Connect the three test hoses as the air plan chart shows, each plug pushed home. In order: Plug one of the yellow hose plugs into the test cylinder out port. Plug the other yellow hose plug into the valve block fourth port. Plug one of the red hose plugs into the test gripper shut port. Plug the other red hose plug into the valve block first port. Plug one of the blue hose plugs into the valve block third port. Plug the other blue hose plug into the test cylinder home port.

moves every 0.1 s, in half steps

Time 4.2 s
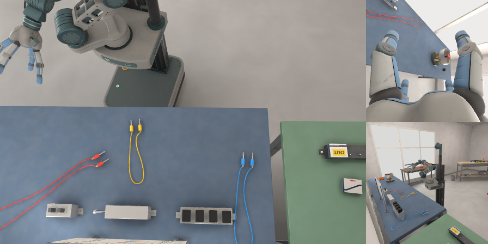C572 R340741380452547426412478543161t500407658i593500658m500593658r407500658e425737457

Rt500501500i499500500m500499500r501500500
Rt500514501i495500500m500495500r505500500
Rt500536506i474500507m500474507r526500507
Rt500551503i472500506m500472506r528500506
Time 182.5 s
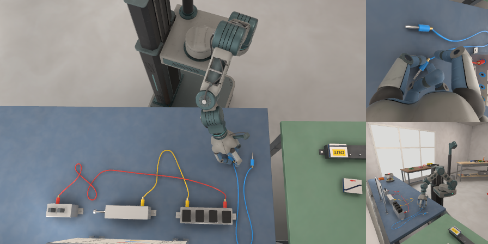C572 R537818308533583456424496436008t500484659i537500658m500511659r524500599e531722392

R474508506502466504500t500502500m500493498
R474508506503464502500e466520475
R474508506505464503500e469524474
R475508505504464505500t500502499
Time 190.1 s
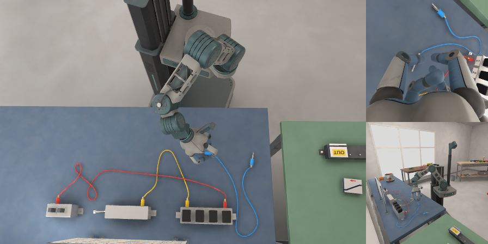C572 R513804312546585476456499410022t500480658i526500658m500520657r524500599e510715379

R507500504499540497500
R508500503499538497500
R509502504498538499500
R511502502497538498500
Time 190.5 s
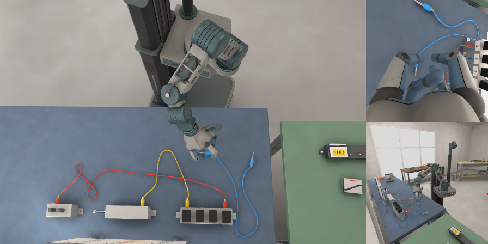C572 R514804313539584463432500427022t500480658i526500658m500520657r524500599e517712386

R509500504497538498500
R508500503498538499500
R511502502497540501500
R512502503497540501500
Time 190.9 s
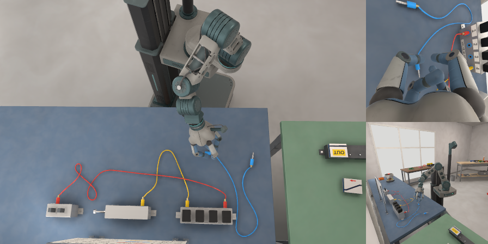C572 R516805313528583452414499449022t500480658i526500658m500520657r524500599e524709393

R512502503497538501500
R511500502497538501500
R511502502496538499500
R511502502496538499500
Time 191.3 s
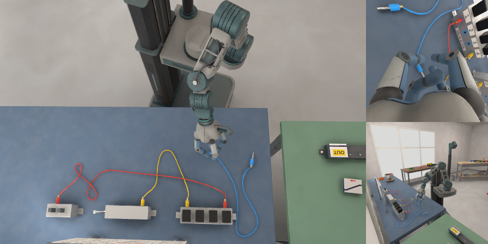C572 R518805313515582444404499472022t500480658i526500658m500520657r524500599e532707400

R511500502497540501500
R512500501497540501500
R513502502497538501500
R512502501497538501500
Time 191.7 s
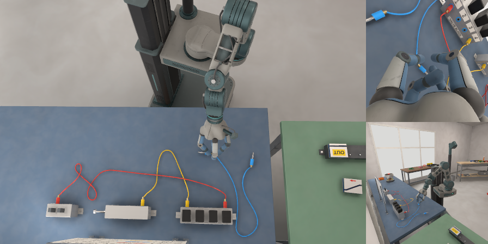C572 R520805313497580440400499504022t500480658i526500658m500520657r524500599e539707404

R510500500497538501500
R512500501496540502500
R512502501496540502500
R513502499497538501500
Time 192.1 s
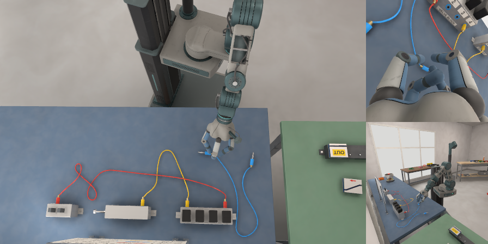C572 R521805314479578442405499533022t500480658i526500658m500520657r524500599e545707405

R511502498497538501500
R510502500498540503500
R513502499498540503500
R513502499498540503500
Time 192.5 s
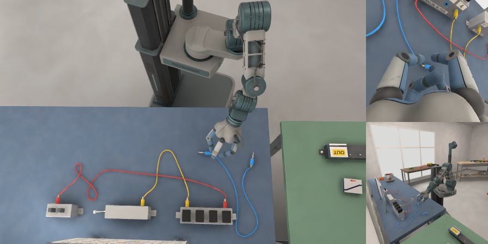C572 R523805314465577447416500555022t500480658i526500658m500520657r524500599e551710402

R508502498498540503500
R509502497498538503500
R509502497499538504500
R509502497499538504500
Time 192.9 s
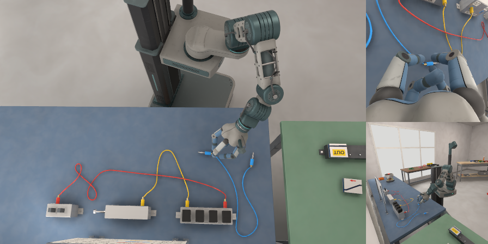C572 R525806313450576458436499576022t500480658i526500658m500520657r524500599e558715394

R509504497498540503500
R509504497498538503500
R509502497499538504500
R508502496499538504500
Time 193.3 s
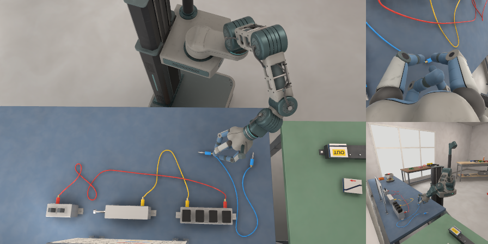C572 R527806313437574476463499593022t500480658i526500658m500520657r524500599e564722385

R508502496499540504500
R508502496498540503500
R508502496498538503500
R507502497499538504500
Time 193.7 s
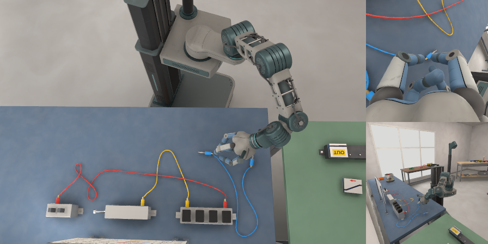C572 R528806313431572494492500600022t500480658i526500658m500520657r524500599e568731372

R507506497501536503500
R497518498499526502500e495532451
R487528501499514502500
R488520504502506501500
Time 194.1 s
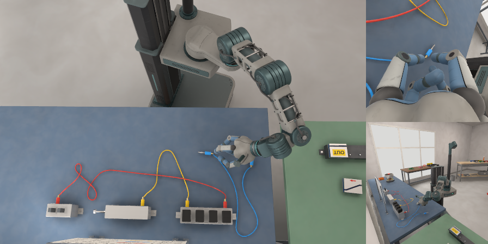C572 R528809313430571507511501599022t500480658i526500658m500520657r524500599e568739362

hold
R498502499500500500500
R500500500
hold
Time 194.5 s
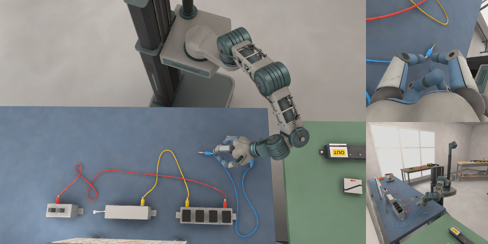C572 R527811313430571508512500599022t500480658i526500658m500520657r524500599e568740362

hold
hold
R479510503501502506500
R462520503502504511500
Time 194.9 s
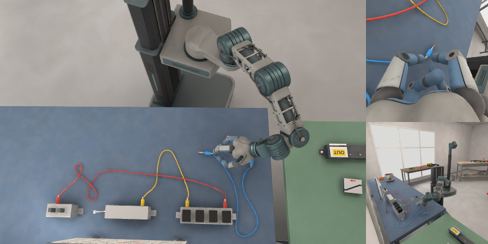C572 R526811314429570509513500599022t500480658i526500658m500520657r524500599e567740361

R454524503503504514500
R462524503501504513500
R476522503
R489520502501500503500
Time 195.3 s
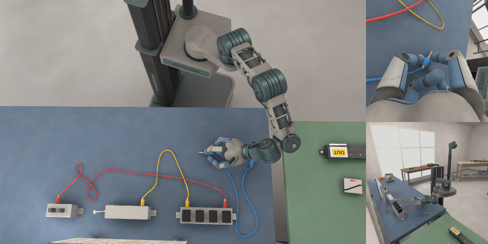C572 R518816314424564512515500599022t500480658i526500658m500520657r524500599e566745358

R496520502
R499518502
R498512499
hold
